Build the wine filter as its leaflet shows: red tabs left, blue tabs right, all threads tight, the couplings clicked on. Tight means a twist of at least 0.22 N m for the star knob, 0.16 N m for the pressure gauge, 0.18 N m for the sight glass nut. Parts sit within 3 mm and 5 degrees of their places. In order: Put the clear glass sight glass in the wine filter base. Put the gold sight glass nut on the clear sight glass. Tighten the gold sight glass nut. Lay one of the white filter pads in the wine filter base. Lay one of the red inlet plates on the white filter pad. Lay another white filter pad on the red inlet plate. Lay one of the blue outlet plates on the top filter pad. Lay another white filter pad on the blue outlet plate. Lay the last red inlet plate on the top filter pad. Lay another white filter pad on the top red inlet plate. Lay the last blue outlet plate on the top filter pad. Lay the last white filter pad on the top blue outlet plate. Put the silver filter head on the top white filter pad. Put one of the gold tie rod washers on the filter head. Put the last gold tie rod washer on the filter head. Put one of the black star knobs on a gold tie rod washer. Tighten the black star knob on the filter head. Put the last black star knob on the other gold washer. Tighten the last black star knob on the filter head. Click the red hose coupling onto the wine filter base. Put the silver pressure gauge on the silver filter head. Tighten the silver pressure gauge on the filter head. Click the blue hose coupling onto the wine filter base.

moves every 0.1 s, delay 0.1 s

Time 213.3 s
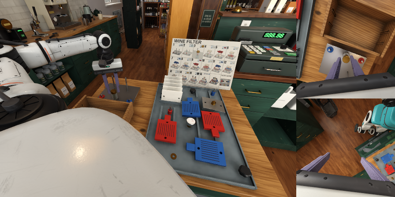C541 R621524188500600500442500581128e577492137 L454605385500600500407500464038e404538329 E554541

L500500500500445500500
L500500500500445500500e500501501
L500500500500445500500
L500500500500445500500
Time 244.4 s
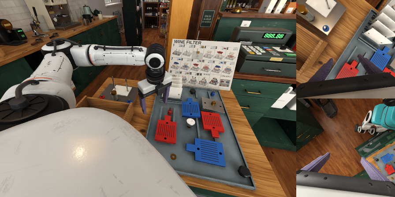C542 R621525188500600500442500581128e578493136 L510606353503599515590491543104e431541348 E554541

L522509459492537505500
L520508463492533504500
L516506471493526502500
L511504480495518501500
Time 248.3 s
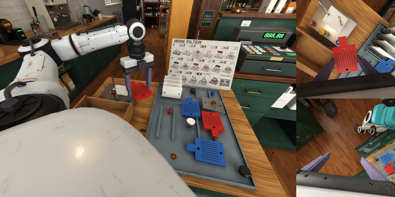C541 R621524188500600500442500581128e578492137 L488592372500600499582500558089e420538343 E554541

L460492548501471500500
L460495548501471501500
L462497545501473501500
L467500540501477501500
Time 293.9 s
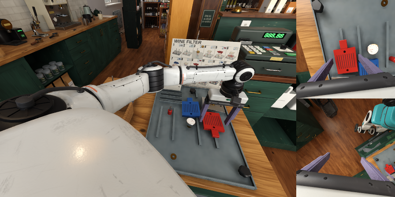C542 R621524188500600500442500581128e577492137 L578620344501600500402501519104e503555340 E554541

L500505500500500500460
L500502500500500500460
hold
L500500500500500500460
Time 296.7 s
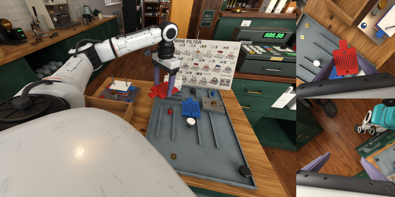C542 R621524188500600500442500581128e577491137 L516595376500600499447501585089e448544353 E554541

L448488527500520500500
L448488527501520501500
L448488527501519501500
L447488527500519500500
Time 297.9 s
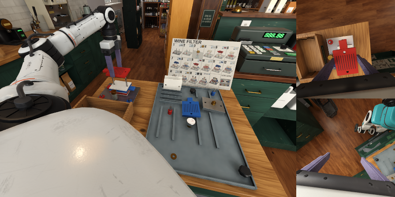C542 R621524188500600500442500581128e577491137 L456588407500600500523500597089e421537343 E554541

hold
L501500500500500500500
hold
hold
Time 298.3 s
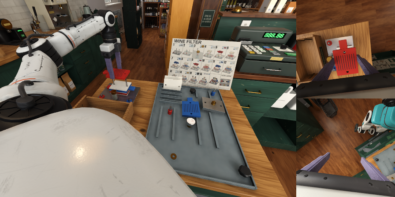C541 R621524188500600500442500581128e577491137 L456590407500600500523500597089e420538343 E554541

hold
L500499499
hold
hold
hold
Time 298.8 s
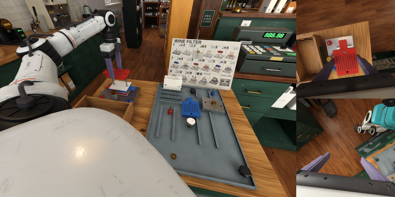C542 R621524188500600500442500581128e577491137 L456590407500600500523500597089e420537343 E554541

L500503500
L500506499500501500500
L500507499
L500506500
L500505500
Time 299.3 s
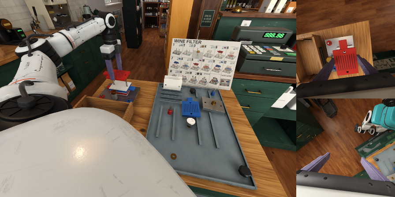C542 R621524188500600500442500581128e577491137 L456592407500600500524500597089e420537342 E554541

L500504500
L501503500
hold
hold
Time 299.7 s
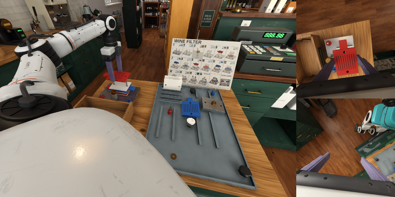C542 R621524188500600500442500581128e577491137 L456594407500600500524500597089e420538342 E554541

L500499499
hold
L499502500
L500513500
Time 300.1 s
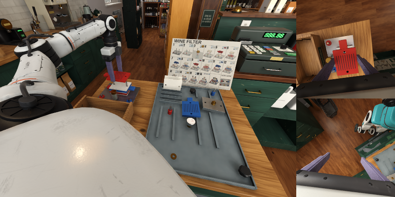C542 R621524188500600500442500581128e577491137 L456594407500600500524500597089e419537342 E554541

L500524500
L500527501
L500525501
L500518500
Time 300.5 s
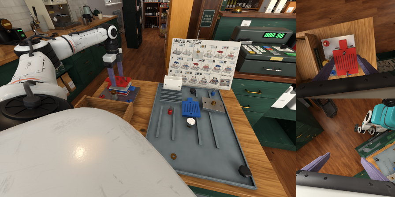C542 R621524188500600500442500581128e577491137 L456604407500600500524500597089e419538342 E554541

L500511500500500499510
L500505500500500500509
L500501500500500500500
hold
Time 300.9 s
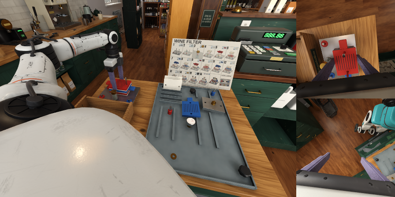C541 R621524188500600500442500581128e577491137 L456608407500600500524500597089e419538342 E554541

hold
hold
L500500500
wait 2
L500481500
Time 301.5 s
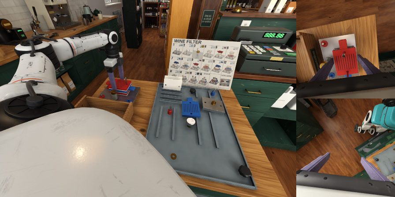C542 R621524188500600500442500581128e577491137 L456608407500600500524500597098e419538342 E554541

L503464500501502500500
L519464499506510500500
L538475498510520499530
L553491498514528500500
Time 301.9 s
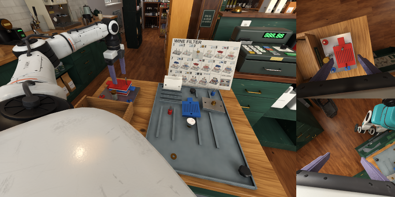C541 R621524188500600500442500581128e577491137 L462596407501600506534494594098e419537342 E554541

L560505498517532502500
L562512497518533503500
L563513497518532505500
L563513496519531507500e521508513
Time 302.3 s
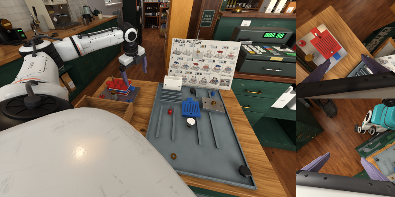C541 R621524188500600500442500581128e577491137 L487598406506595529573476564128e421538343 E554541

L563512496519531509500e526507514
L563511497520530511500
L562511497520529513500
L558511496519526513500
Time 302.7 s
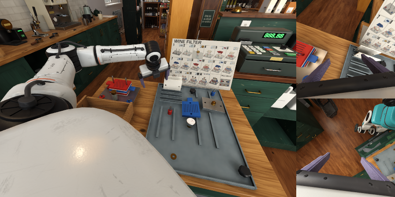C541 R621524188500600500442500581128e577491137 L515603404510585552596478516128e433543349 E554541

L551510497518522513500
L540507498514517511500
L529504498510512508500
L515502499506506504500
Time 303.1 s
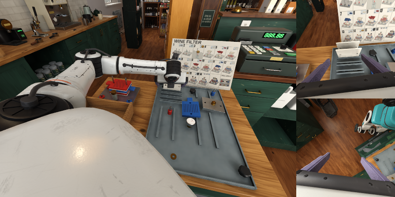C542 R621524188500600500442500581128e577491137 L535607403514573567598497483128e450549353 E554541

hold
hold
hold
hold
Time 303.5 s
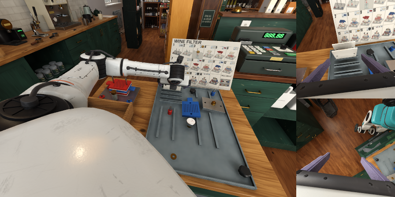C541 R621524188500600500442500581128e577491137 L537607403515571569598499480128e453551353 E554541

L501507507
L502514514
L503516515
L503513513
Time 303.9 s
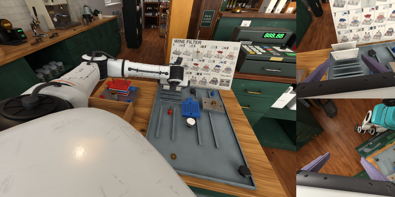C541 R621524188500600500442500581128e577491137 L538611407515571569598499480128e454551353 E554541

L502508509
L501505506500500500460
L501503503500500500460
L500501501500500500460
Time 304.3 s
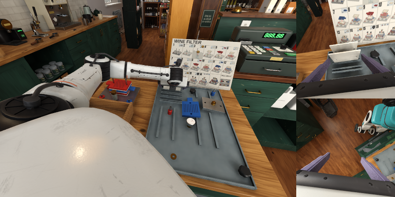C541 R621524188500600500442500581128e577491137 L539615410515571569598499480128e456553353 E554541

hold
L499500499500500500460
L500500500500500500490
L500500500500500500490
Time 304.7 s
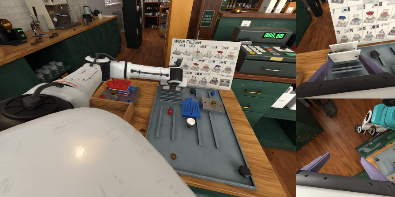C542 R621524188500600500442500581128e577491137 L539615410515571569598499480109e456553353 E554541

L500500500500500500490
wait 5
L498482500500498499500
L495466500500496496500
L484465499497487487500
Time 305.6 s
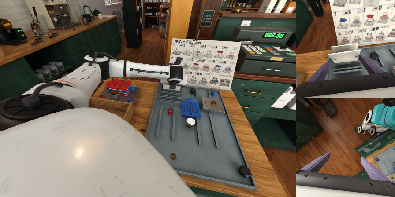C542 R621524188500600500442500581128e577491137 L538610410515571569598498482109e455552353 E554541

L471475499495477478500
L465484499494473473500
L464490499494472472500
L464492499494471472500
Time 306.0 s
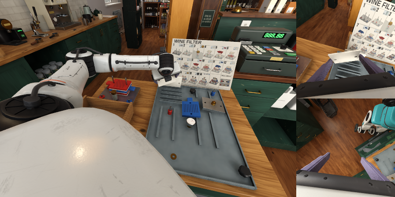C542 R621524188500600500442500581128e577491137 L526600410515570569592465515109e444548351 E554541

L465493499494471472500
L464493499494472472500
L464493499493472472500
L464493499493472472500
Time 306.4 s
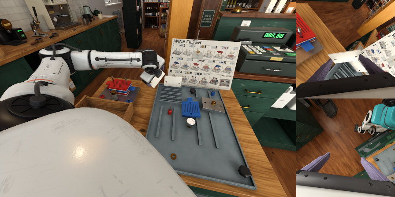C542 R621524188500600500442500581128e577491137 L510597409516570569555435553109e428544347 E554541

L464493499494472473500
L464493499494471473500
L464493498493471472500
L464493498493472472500e473487477
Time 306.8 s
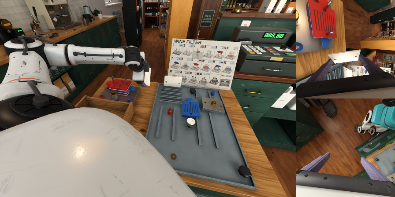C541 R621524188500600500442500581128e577491137 L495593409515570569498430571109e415536339 E554541

L464493499493472472500
L464493499494472472500
L464494499494472472500
L464494499493472472500
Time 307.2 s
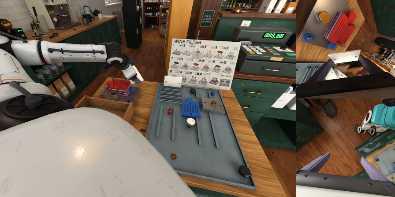C542 R621524188500600500442500581128e577492137 L479590408516570569442450564109e404530328 E554541

L465493499493472473500
L467495499494474475500
L471499499495477478500
L479503500496483484500e489507484
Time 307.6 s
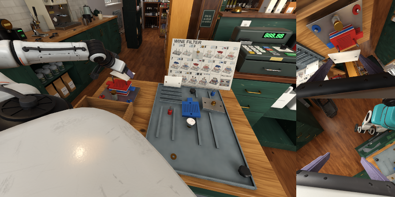C541 R621524188500600500442500581128e577492137 L464588408516571569408486536109e395528317 E554541

L487507500498490490500e494507491
L493507500499495495500e498502496
hold
hold
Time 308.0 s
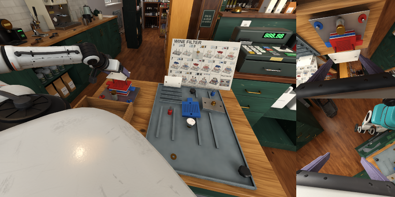C542 R621525188500600500442500581128e577492137 L459591408516570569403500523109e392530312 E554541

hold
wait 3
L501503500
L501506500
L500506500
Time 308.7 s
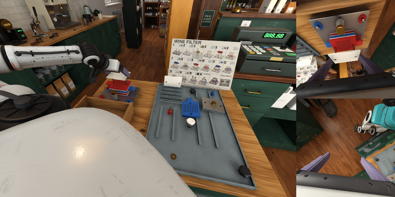C541 R621524188500600500442500581128e577492137 L459591408516570569403500523109e393530312 E554541

L500505499
L500505499
L500505500
hold
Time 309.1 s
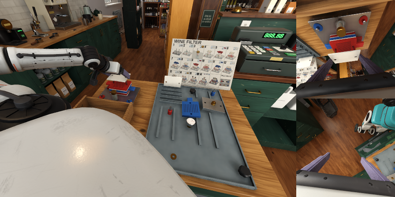C541 R621524188500600500442500581128e577492137 L459593407516570569403500523109e393530312 E554541

hold
hold
L500514500
L500526500
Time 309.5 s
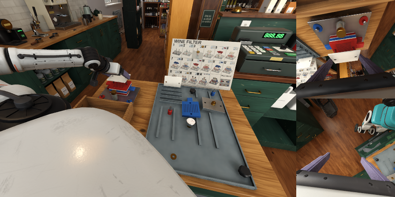C541 R621524188500600500442500581128e577492137 L459594408516570569403500523109e393530313 E554541

L500525500
L500516500500500499517
L500507500
L500502500
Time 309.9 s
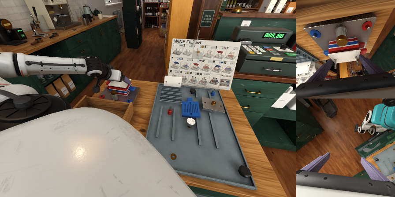C542 R621524188500600500442500581128e577492137 L459604408517570569403500523109e394532315 E554541

hold
hold
hold
hold
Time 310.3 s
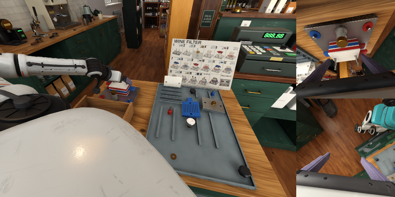C541 R621524188500600500442500581128e577492137 L459604408517570569403500523126e394532315 E554541

hold
L500483500
L501465499
L505457497499500501500e498497495
L513460494497500501478
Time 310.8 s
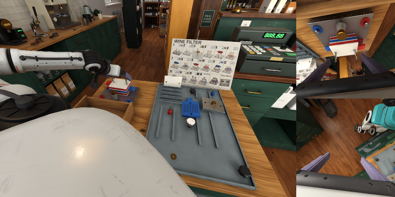C541 R621524188500600500442500581128e577492137 L459594407517570569403500523126e393530313 E554541

L529474489493500500500
L544491483489500500500
L552505479488501501500
L554513478488501501500
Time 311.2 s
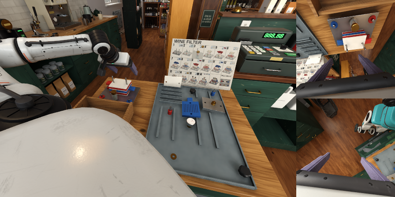C541 R621524188500600500442500581128e577491137 L474585401516578560403502523104e397530320 E554541

L554516478487500500500
L553517478487500500500
L553517477487501500500
L554516477487501500500
